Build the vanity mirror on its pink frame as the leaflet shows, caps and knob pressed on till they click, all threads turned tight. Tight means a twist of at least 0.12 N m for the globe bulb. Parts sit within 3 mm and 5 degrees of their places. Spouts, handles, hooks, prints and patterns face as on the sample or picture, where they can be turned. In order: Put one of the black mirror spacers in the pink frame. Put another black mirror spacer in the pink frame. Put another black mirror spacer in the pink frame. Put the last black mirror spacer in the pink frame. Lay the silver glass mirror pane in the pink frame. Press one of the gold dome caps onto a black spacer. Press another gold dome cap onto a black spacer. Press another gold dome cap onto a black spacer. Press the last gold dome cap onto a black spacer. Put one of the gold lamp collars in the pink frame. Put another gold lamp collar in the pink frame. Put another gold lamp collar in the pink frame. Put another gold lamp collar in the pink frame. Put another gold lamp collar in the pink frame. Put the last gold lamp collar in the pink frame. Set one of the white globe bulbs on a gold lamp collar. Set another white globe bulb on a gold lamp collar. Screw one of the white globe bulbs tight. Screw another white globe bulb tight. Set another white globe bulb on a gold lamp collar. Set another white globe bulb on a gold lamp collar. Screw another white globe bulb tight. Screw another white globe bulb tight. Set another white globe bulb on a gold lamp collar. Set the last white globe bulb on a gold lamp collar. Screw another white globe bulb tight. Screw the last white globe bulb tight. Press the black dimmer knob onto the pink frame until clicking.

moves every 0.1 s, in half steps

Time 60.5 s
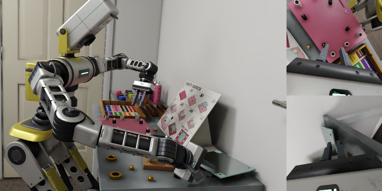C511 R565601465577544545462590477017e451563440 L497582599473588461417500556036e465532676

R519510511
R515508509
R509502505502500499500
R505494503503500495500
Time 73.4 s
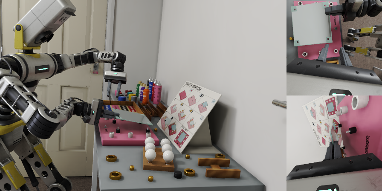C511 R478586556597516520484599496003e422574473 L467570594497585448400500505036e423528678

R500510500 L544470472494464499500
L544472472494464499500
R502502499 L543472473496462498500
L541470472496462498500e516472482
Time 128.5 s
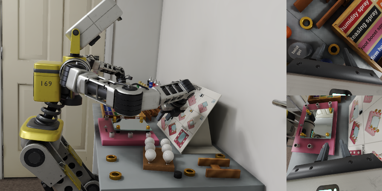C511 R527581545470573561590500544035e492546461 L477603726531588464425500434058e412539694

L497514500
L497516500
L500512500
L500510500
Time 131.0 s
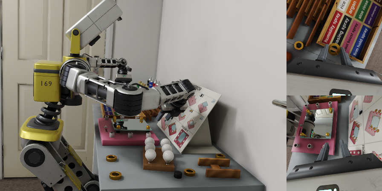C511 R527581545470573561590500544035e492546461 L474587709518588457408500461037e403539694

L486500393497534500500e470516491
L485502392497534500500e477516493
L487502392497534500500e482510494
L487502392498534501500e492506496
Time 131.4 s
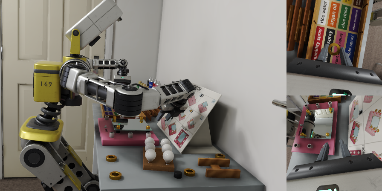C511 R527581545470573561590500544035e492547461 L471587686507588453401500486037e398542692

L487502392498534501500
L486502390497534500500
L486502390497534500500
L487502392498534501500
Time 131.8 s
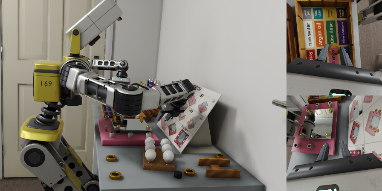C511 R527581545470573561590500544035e492546461 L468587662494588453401500511037e399541693

L487502392498534501500
L487502392497534500500
L486502393497534500500
L487502392498534501500
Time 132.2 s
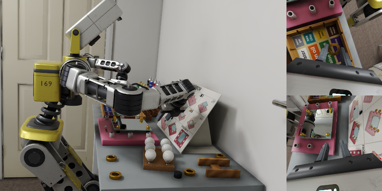C511 R527581545470573561590500544035e492546461 L465588639482588456407500537037e409537694

L487502392498534501500e592462500
L489502394497534500500e605458490
L487500395499532498500e613456478
L488500396500532500500
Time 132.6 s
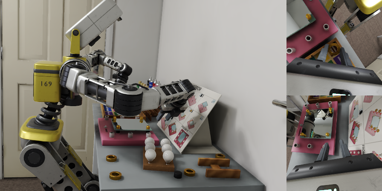C511 R527581545470573561590500544035e492547461 L462588619472588461418499557037e432528692

L489502401498530501500
L492504417497526500500
L493508437497520500500
L497516461
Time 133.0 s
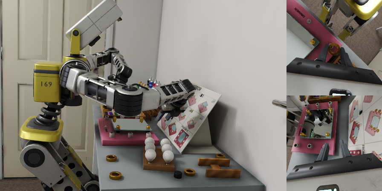C511 R527581545470573561590500544035e492547461 L459589599464588468433499574037e454524682

L501524482498504501500
L502522496
L502514499
L500508500
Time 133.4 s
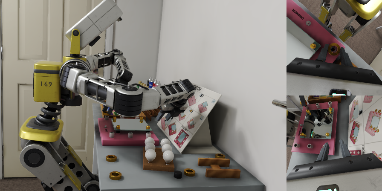C511 R527581545470573561590500544035e492547461 L459593596463587468434499575037e458526680

hold
L500502500
L500502500
hold
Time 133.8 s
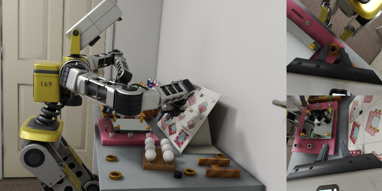C511 R527581545470573561590500544035e492547461 L459594596463587468434499575037e458526680

hold
hold
L503502503
L504506505
L503510503
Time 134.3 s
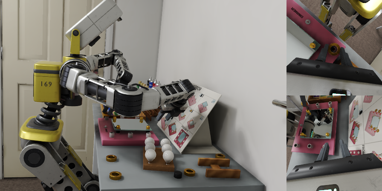C511 R527581545470573561590500544035e492547461 L459594597463587468434500575037e458526680

L500510500
L499508498
L500506500
L500504500
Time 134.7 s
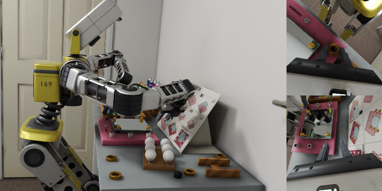C511 R527581545470573561590500544035e492547461 L459597597463587469434499575037e458527680

hold
hold
hold
L502506499e503496500
L502512499e504498499
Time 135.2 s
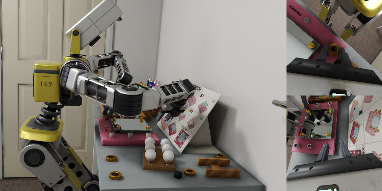C511 R527581545470573561590500544035e492547461 L459597597463587468434500575037e459527680

L500514500
L500512500
L500510500
L500508500
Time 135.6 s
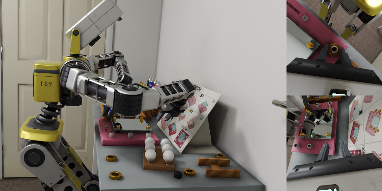C511 R527581545470573561590500544035e492547461 L459600597463587469434499575037e459528679

hold
hold
L500500500500500500515
hold
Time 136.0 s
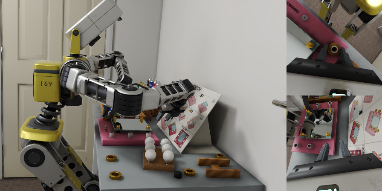C511 R527581545470573561590500544035e492547461 L459600597463588469434499575052e459528679

hold
hold
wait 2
L500480500500496500505
L501458504500490500500
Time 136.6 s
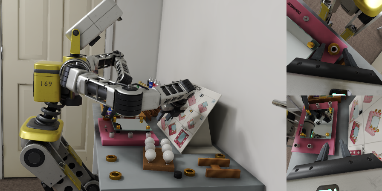C511 R527581545470573561590500544035e492547461 L459597597464587468433499574057e459528680

L504444515500478500500
L510444528500470500500
L516458546500466500500
L522478562500464500500
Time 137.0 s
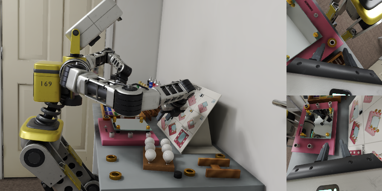C511 R527581545470573561590500544035e492547461 L461588603471588461420500560057e445525687

L525492572500462500500e404514534
L526500574500462500500e409520527
L526502574500462500500
L526504577503462500500
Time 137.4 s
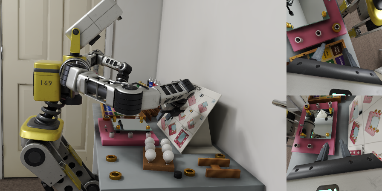C511 R527581545470573561590500544035e492546461 L468587621485587454405500531057e425530694

L526502577503462500500
L527502575502462499500
L527502575500462500500
L527502575501462502500
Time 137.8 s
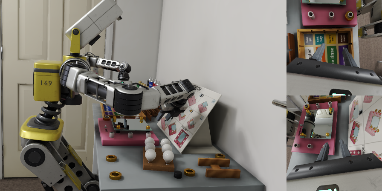C511 R527581545470573561590500544035e492546461 L474587637499588452400500502057e410536694

L527502575501462502500
L526502574500462500500
L526502574502462499500
L527502575502462499500e478516495
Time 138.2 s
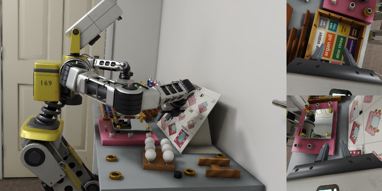C511 R527581545470573561590500544035e492546461 L479588651511588453403500477057e403539694

L527502575500462500500e483514495
L527502575500462500500e487508497
L526500574502462499500e493504498
L525502575503462500500e496502498
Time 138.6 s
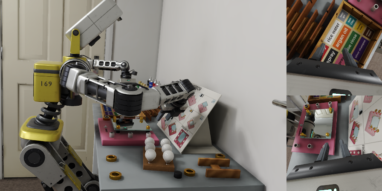C511 R527581545470573561590500544035e492547461 L486588670525588459415500447057e400541693

L527502575501462502500e499500498
L527502575500462500500
L527502575502462499500
L527502575502462499500
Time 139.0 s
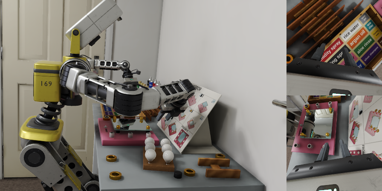C511 R527581545470573561590500544035e492547461 L492588686536588468434500425057e401541693

L526502574500462500500
L527502575500462500500
L527502575502462499500
L527502575502462499500
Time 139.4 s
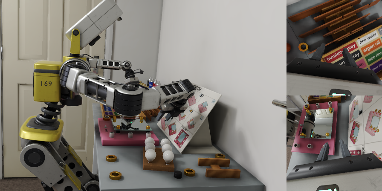C511 R527581545470573561590500544035e492547461 L498589703543588479457500410057e404539694

L526500577500462500500
L525500575501462502500
L526502574501462502500
L526504574502462499500
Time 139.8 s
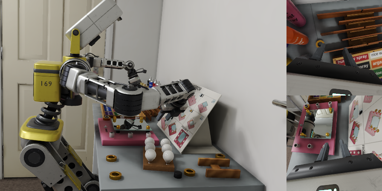C511 R527581545470573561590500544035e492547461 L504589719547588492485499401057e411537694

L524512568502462499500
L521522561502464499500e537486498
L515542544500466500500
L510552528500470500500
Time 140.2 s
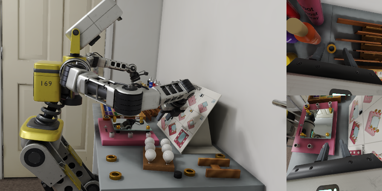C511 R527581545470573561590500544035e492546461 L508594730548588504508499400057e419534694

L503552513501478502500
L501538504503488500500
L500524497
L500512497
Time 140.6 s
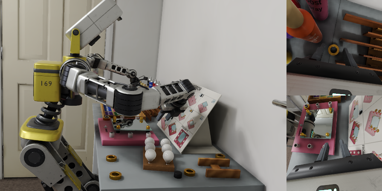C511 R527581545470573561590500544035e492546461 L508603731547588510519500402057e421536694

L500504500500500500500
hold
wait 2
L497508500
L496514498
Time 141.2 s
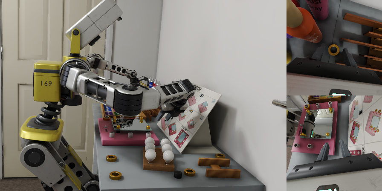C511 R527581545470573561590500544035e492546461 L508604731547588510519501402057e421536694

L496516498
L499512498
L500510500
L500508500
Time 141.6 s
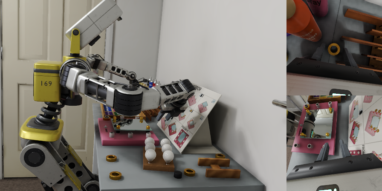C511 R527581545470573561590500544035e492546461 L508607731547588509519500402057e421536694

hold
hold
hold
L500500500500500500476
hold
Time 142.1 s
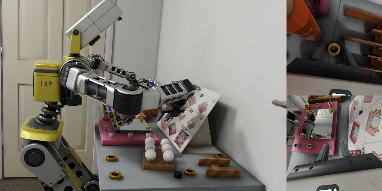C511 R527581545470573561590500544035e492546461 L508607731547588509519500402048e421537694

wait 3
L500500500500500500494
hold
hold
L500480500500502500500
L500456500500506500500
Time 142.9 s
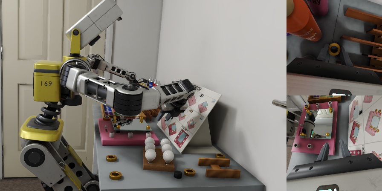C511 R527581545470573561590500544035e492546461 L507606731547588509519501402038e421536694

L500428500500516500500
L500408500500526500500
L502396499500532500500
L499394493498534501500
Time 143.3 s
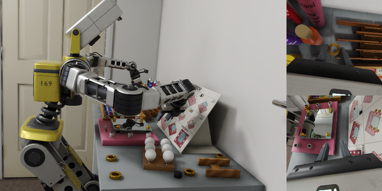C511 R527581545470573561590500544035e492546461 L507587731548588501502501400038e419534694

L496402473498534501500
L491414451500534500500
L485442427500534500500
L482472407500534500500
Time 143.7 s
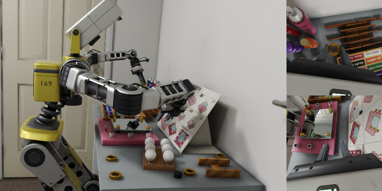C511 R527581545470573561590500544035e492546461 L506570724547588491479501402038e417532694

L480496398497534500500
L479510394497532500500
L479518394498532501500
L479518394498534501500
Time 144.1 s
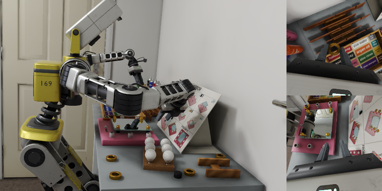C511 R527581545470573561590500544035e492546461 L501570699542588478453501412038e409536694

L479518394498534501500
L479518394497534500500
L480516395497534500500
L480516395498534501500
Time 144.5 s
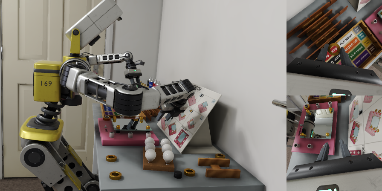C511 R527581545470573561590500544035e492546461 L496573676535588468432500427038e405537694

L479516394500534500500
L477516395500534500500
L478514397498534501500
L478514397498532501500
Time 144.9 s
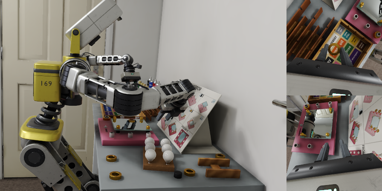C511 R527581545470573561590500544035e492546461 L491576656527588461417500444038e408537694

Re502500499 L480516395499532498500e532482502
L478516397499534498500e541476500
L478514397498534501500e556472499
L478516397498534501500e567472494
